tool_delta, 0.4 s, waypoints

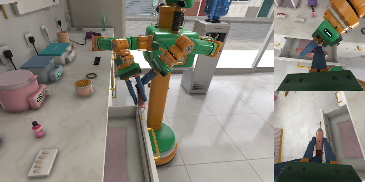R 27 358 469, 38 74 -55, -85 51 10, 27. L 21 327 524, -69 71 -12, -27 -10 96, 0. Camera 1287, 2 56 83, 100 -4 0

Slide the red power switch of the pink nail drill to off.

R498500498500500500473 L500498495501500500501
